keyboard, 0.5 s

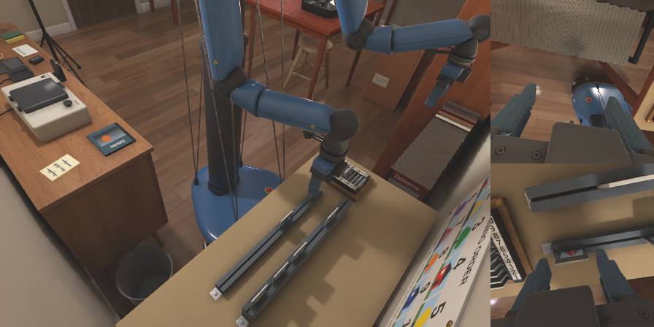R 254 655 537, 0 100 1, -69 1 -72, 62. L 671 534 834, 0 100 0, -70 0 -72, 94. Base. Camera 739, 4 73 68, 100 -5 0

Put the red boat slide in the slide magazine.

R> d2 f27 w1
